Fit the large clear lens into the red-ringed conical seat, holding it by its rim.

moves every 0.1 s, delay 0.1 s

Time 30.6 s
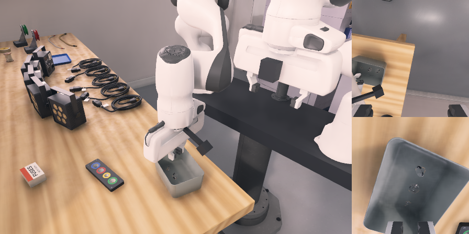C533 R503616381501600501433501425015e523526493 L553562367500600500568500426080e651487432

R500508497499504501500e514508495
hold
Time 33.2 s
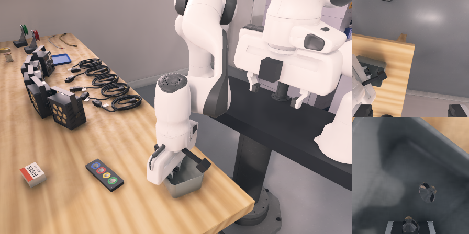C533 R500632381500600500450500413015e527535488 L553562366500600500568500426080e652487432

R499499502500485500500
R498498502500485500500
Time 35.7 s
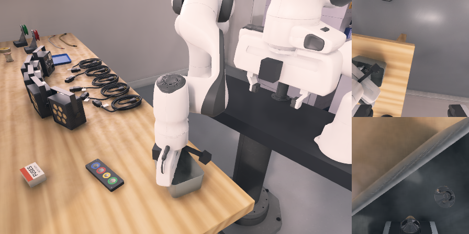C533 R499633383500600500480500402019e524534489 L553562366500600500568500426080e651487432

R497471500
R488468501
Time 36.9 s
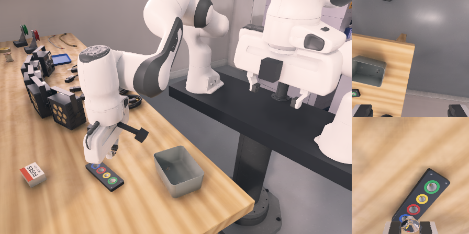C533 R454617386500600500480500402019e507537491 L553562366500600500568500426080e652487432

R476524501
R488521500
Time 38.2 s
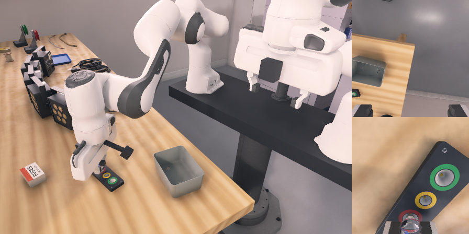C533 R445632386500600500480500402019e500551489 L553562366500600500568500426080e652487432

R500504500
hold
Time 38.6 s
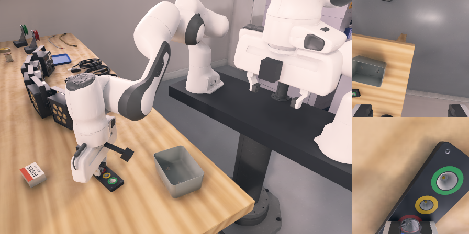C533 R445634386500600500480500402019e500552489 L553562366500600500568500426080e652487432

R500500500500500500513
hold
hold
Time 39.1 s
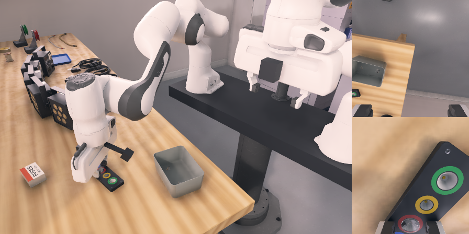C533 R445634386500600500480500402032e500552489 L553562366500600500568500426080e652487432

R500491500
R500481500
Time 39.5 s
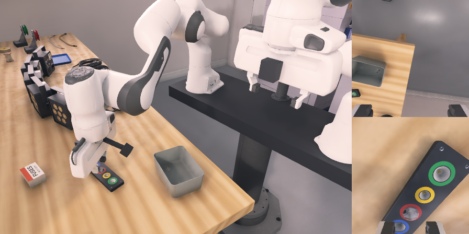C533 R445628386500600500480500402032e500550489 L553562366500600500568500426080e651487432

R500465500
R500469500
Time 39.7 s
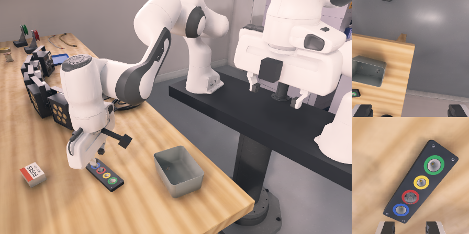C533 R445620386500600500480500402032e501546490 L553562366500600500568500426080e651487432

R500476500
R500486500
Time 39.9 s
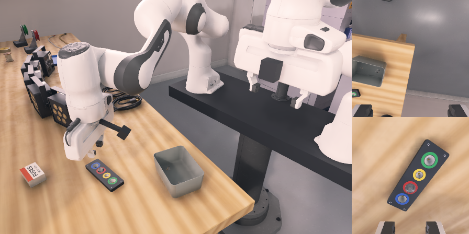C533 R445613386500600500480500402032e501543491 L553562366500600500568500426080e652487432

hold
R500500500
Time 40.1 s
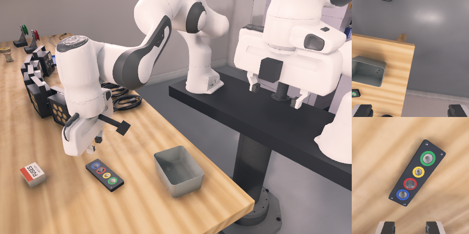C533 R445611386500600500480500402032e501542491 L553562366500600500568500426080e651487432

hold
hold
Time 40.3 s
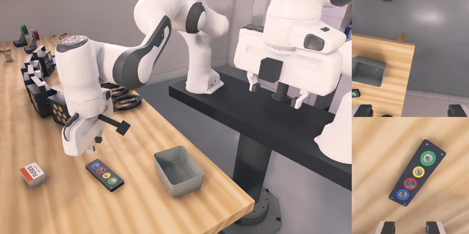C533 R445611386500600500480500402032e501542491 L553562366500600500568500426080e651487432

hold
hold
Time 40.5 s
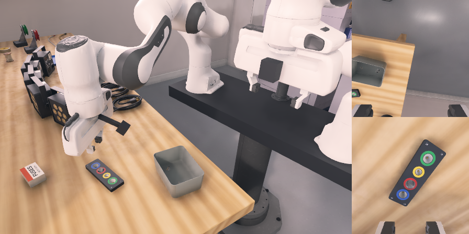C533 R445611386500600500480500402032e501542491 L553562366500600500568500426080e651487432

hold
hold
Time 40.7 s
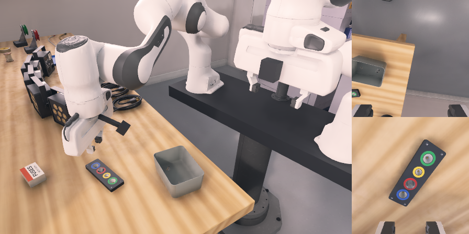C533 R445611386500600500480500402032e501542491 L553562366500600500568500426080e651487432

hold
hold
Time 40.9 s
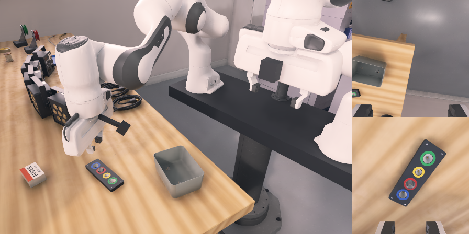C533 R445611386500600500480500402032e501542491 L553562366500600500568500426080e652487432

hold
hold
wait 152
done
